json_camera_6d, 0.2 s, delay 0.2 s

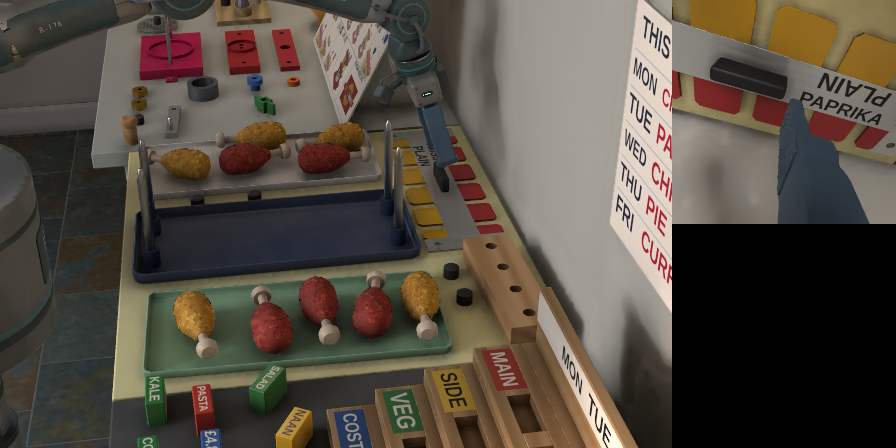R 176 -143 1865, 28 80 52, -13 -51 85, 84. Camera 912, -2 -86 -52
{"arm": {"position": [0.176, -0.143, 1.865], "rotation": [-0.951, 0.307, 0.034, -0.134, -0.507, 0.851], "gripper": 0.084}}

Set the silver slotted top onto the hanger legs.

{"arm": {"position": [0.177, -0.139, 1.868], "rotation": [-0.951, 0.306, 0.033, -0.134, -0.507, 0.851], "gripper": 0.084}}
